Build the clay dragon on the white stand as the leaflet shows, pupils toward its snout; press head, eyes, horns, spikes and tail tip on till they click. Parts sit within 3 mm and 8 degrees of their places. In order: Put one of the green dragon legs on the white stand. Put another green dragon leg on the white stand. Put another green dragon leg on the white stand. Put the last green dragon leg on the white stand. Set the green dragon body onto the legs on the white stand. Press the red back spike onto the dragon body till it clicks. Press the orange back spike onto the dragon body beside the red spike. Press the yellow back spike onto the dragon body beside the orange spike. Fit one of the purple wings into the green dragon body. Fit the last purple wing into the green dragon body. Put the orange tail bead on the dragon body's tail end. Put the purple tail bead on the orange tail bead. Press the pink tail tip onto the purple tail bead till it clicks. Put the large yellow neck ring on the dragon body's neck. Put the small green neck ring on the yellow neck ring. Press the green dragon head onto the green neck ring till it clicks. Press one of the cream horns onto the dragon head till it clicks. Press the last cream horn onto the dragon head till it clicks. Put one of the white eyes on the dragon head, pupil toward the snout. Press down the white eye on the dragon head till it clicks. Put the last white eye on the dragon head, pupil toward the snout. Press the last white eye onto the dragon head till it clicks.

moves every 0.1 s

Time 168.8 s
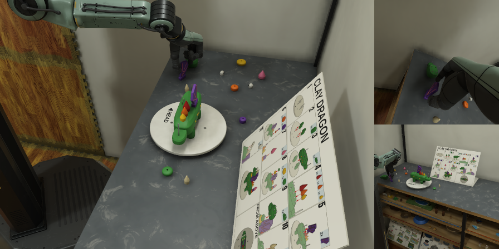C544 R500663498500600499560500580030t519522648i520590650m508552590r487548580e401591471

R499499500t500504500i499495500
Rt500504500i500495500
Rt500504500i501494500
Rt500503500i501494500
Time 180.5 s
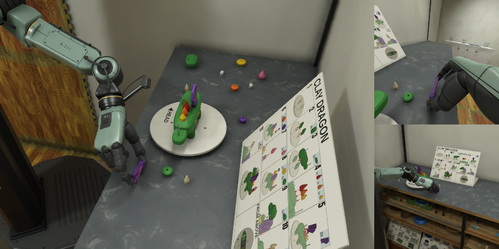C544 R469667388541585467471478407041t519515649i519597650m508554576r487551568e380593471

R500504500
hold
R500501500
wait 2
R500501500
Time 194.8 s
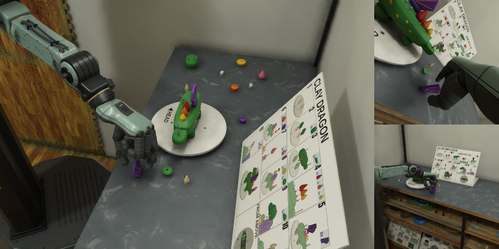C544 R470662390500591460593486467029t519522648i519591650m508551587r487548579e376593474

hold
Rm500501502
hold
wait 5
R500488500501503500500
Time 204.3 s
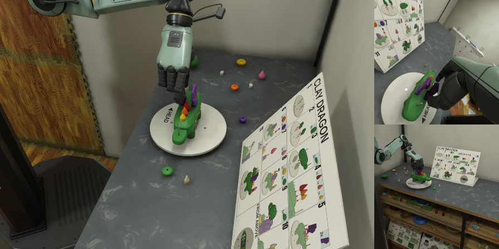C544 R498638431500600500477500403031t519521648i520591650m508552589r487549579e415586469

R499490500r500500501
R500483500
R500481500
R500483500
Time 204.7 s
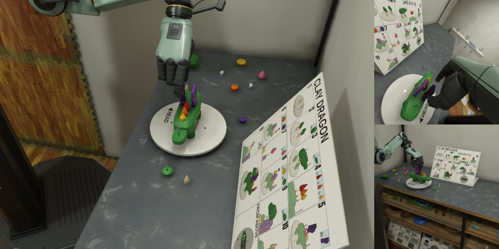C544 R498632431500600500477500403031t519521648i520591650m508552589r487549580e416586469

R500490500
hold
hold
R502490503500497500500t500501500i500499500
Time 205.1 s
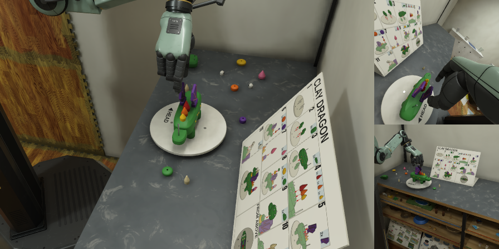C544 R498629431500600500477500403031t519521648i520591650m508552589r487549580e416586469

R506481507500493500500t500505500i500495500
R515488517500488500500
R523501527500483500500t500504500i500495500
R527509531500475500500t500499500i499500500
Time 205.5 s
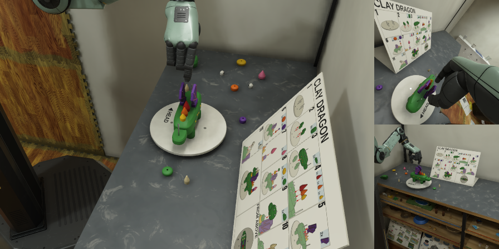C544 R504625438500600500495500400024t520526648i520586650m508552589r487549580e418586471

R528513531500469500500t500503499i500496499m500500499r500500499
R528517532500469499500t500500501i500499500m499500500r500499500
R529519534501471499500t500499500r500499500
R530520535501473499500t500504500i500496500m500501500r500500499
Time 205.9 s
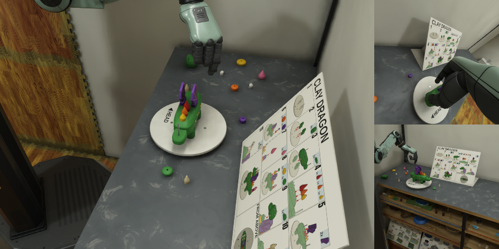C544 R517632453499600499539500408023t520526649i520584650m508552589r487548580e417586474

R530521535501473499500t500502500i500499500m500501501r500501500
R529522534501471499500t500504500i500497500m500501500
R528522532501468498500t500499500i500502500m500500501r500500501
R525522528501469498500t500499500
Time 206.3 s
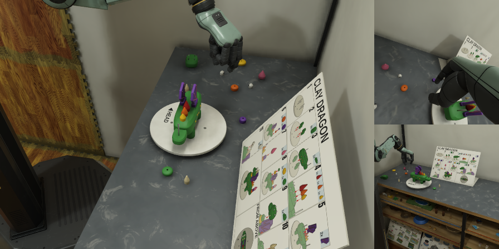C544 R530642467499600499575500434019t520529649i520582650m508553589r487549580e420585476

R522523525501473499500
R521529523501480499500
R519534521501488499500
R512531514501493499500
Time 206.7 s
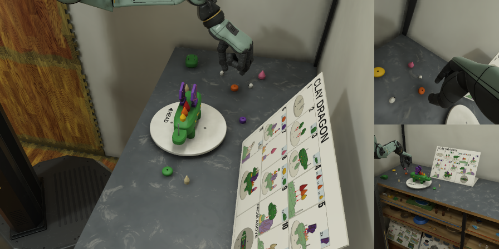C544 R540654478499600499592501461021t520528649i520584650m508553590r487548580e427581477

R505523507501495498500
R501513502501497498500
R500503500501499499500
hold
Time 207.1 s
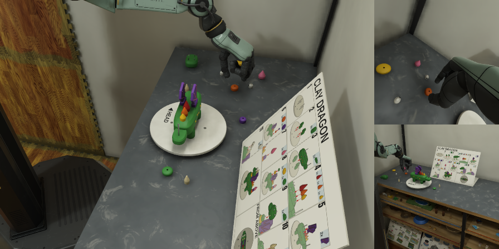C544 R541660480500600500594500465021t520528649i520584650m508553590r487548580e429580477

hold
hold
hold
R500507499
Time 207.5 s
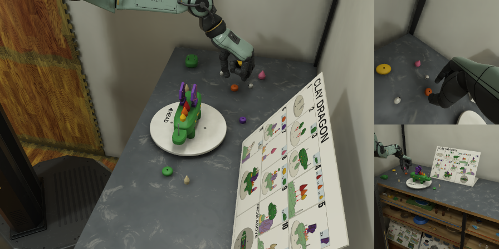C544 R542661480500600500594500465021t520528649i520584650m508553590r487548580e429580477

R500514499
R501517499
R501516500
R500513500
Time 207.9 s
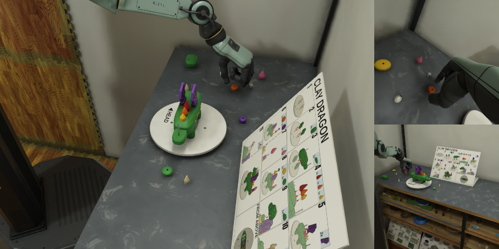C544 R542667479500600500594500465021t520528649i520584650m508553590r487548580e433578477

R499510500
R499507500
R500504500
hold
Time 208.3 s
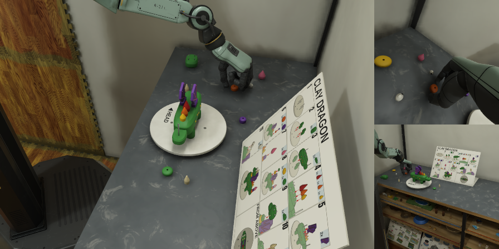C544 R542671479500600500594500465021t520528649i520584650m508553590r487548580e434576477

hold
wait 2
Rt500503500i500498500
Rt500505500i500496500
hold
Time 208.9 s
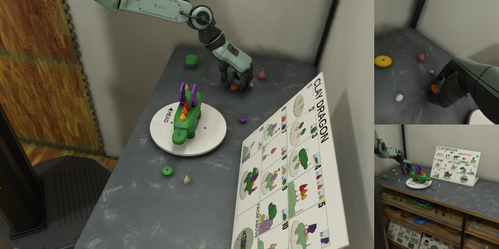C544 R542671479500600500594500465018t520531649i520582650m508553590r487548580e434576477

Rt500504500i500496500
Rt500504500i500496500
Ri500496500
Rt499504500i500496500
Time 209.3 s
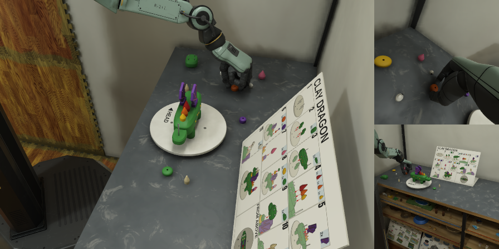C544 R542671479500600500594500465011t520535649i520578650m508553590r487548580e434576477

Rt500501500i500498500
Rt501506498i501494498m500500498r500500498
R500501500t501510497i501489497m500499496r500500496
R500499500t501512497i502489497
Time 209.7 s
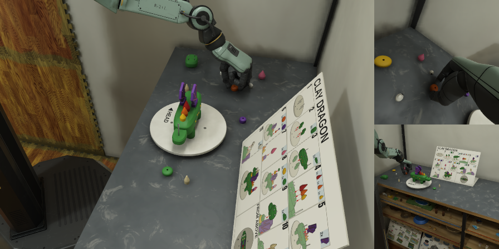C544 R542671479500600500594500465009t520536648i521576650m508552588r487548578e435576477

R500495500t501512497i502489497m500500496r500500496
R500487500m500500496r500500497
R500476500t502512497m500500496r500500497
R499466497i501489497m500500496r500500497
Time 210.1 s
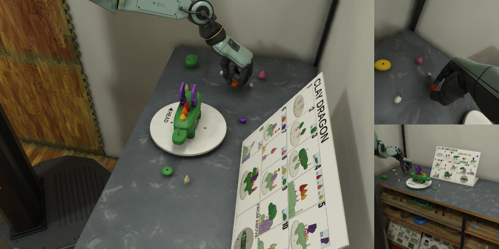C544 R542665479501600500594500465008t519537648i521576650m508552583r487548574e431579477

R499458492
R498457483m500500496r500501497
R498463470500501501500
R496472460m500501497r500501497
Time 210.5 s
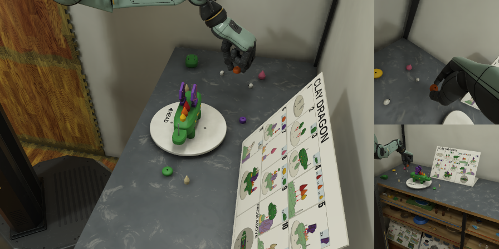C544 R541647472501600500594499465008t519537648i521576650m508552578r487549570e425582474

R493480453500501501500
R489486451m500502498r500501498
R486487452500501500500
R481487453500502500500r499502499
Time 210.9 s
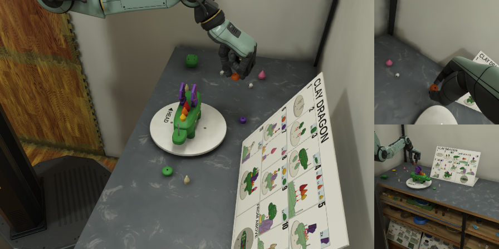C544 R536639451500600501593500464009t519537648i521576650m508554576r487550567e420584467

R478487455
R475488457
R471489458499501501500
R468489460
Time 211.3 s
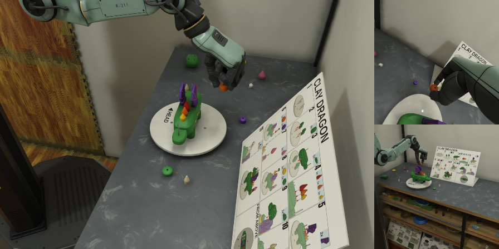C544 R524634431501600500592500462009t519537648i521576650m508555575r486552567e412587462

R467488463500501500500
R465489465
R463491466500501501500
R463497467500502501500
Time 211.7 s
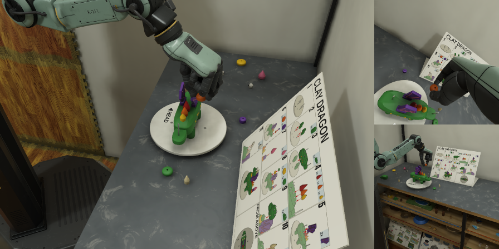C544 R508629416501600501592499461009t519537648i521576650m508555575r486552567e402590460

R465510470
R473520478
R486523488499501501500
R495520496
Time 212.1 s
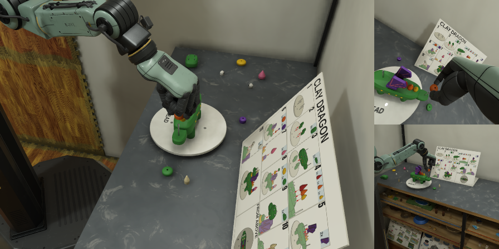C544 R496636406500600501591500459009t519537648i521576650m508555575r486552567e396591460

hold
R500502500
hold
hold
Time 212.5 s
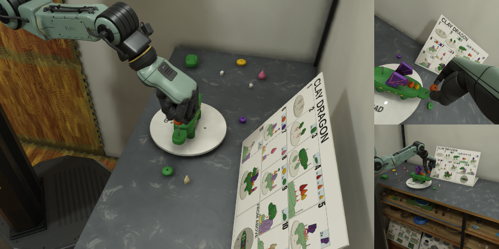C544 R496638406500600500591500459009t519537648i521576650m508555575r486552567e395591460

R500500501
R500502501
R500504500t503512497
R500505500
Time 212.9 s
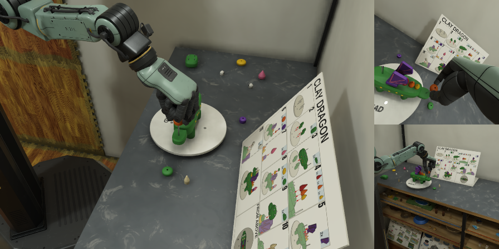C544 R496639406500600500591500459009t520537648i521576650m508555575r486552567e395591461

R500506500
R499507501
R499511500
R500516500
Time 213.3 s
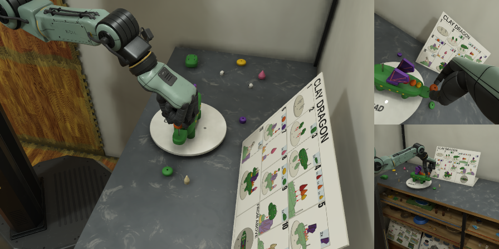C544 R496643406500600500591500459009t521537649i521576650m508555575r486552567e395592461

R500518500
R500516500
R500511500
R500505500
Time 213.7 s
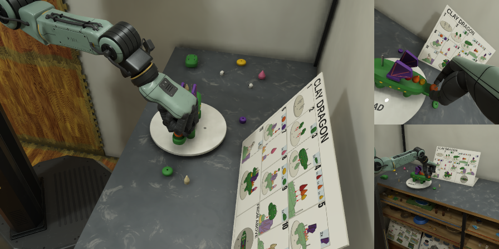C544 R496650406500600500591500459009t521537649i521576650m508555575r486552567e395592461

hold
R500500500
hold
hold
R500500500500499500500t500506499i501495499
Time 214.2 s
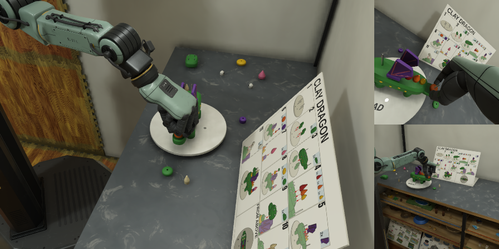C544 R496650406500600500591500459009t521537649i521576650m508555575r486552567e395592461

Rt499500500i500499500
Rt500499500i500501500
hold
Rt501500500i500501500
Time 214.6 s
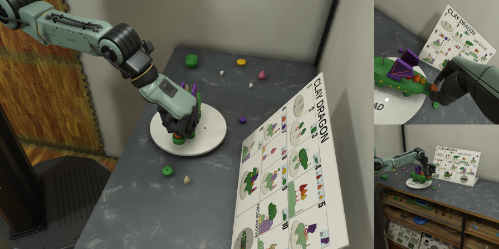C544 R496650406500600500592500460012t521535649i521577650m508555575r486552567e395592461

Rt501499500i500501500
Rt500495500i499505500m500500501r500500501
Rt499494500i499506500m500500502r500498505
Ri499504500m500498509r500499506
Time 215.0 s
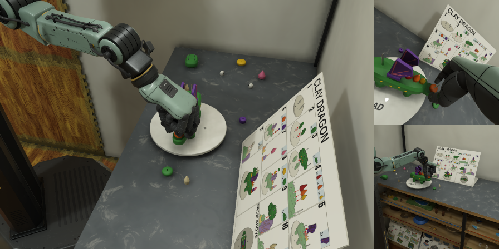C544 R496650406500600500592500460020t521530649i520583650m508554577r486551570e395592461

Rt499498500m500498509r501499506
Rm500499508r501499506
Rm500500506r500499505
Rm500500503r500498504
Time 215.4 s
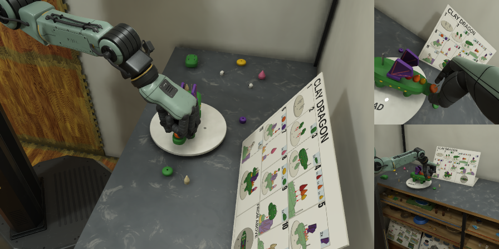C544 R496650406500600500592500460020t520529649i520583650m508552588r486549577e395592461

Rm499500502r500499503
hold
Rm500500501
R500493500
R500481500
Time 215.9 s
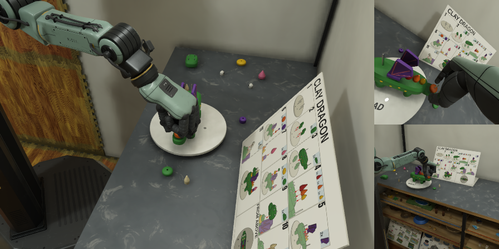C544 R496649406500600500592500460020t520528649i520583650m508552589r487548580e395592461

R508474503
R524476507
R539485511500501500500
R548497513
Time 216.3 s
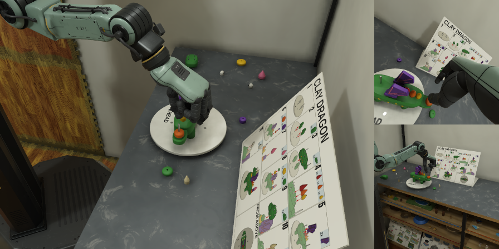C544 R506639409500600500591500459020t520528649i520583650m508552589r487548580e402590458

R550505516
R549507520
R546507524
R543508528500501499500
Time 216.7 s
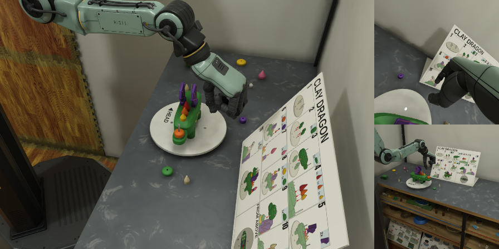C544 R527642417499600500591501459020t520528649i520583650m508552589r487548580e418584456

R538509534
R530510541
R521518541500501499500
R513529536
